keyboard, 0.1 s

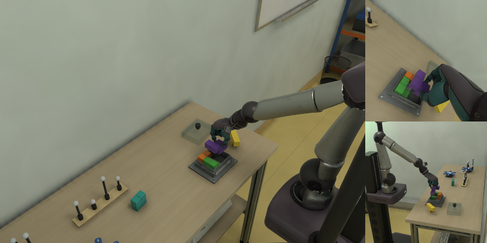R 142 874 947, -1 100 0, -73 -1 68, 11, tips 15 29 124, 15 66 125, 7 45 63, -10 42 56, -22 42 51. Base. Camera 1008, 0 63 78, 100 1 0

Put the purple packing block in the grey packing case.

> d1 f1 x11
